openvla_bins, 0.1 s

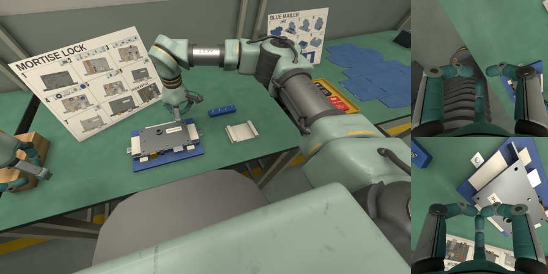R -99 -82 615, 2 57 82, -81 49 -32, 7, tips 0 -13 130, 9 6 129, -9 5 129. L -407 93 381, 0 57 82, -33 -78 54, 25, tips 0 21 132, 18 -10 133, -18 -10 133. Base. Camera 537, 0 -57 -82

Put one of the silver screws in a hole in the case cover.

144 121 134 128 121 120 26 128 128 128 128 128 128 128 128 128 128 128 128 128 128 128 45 128 128 128 128 128 128 128 128 128 128 128 128
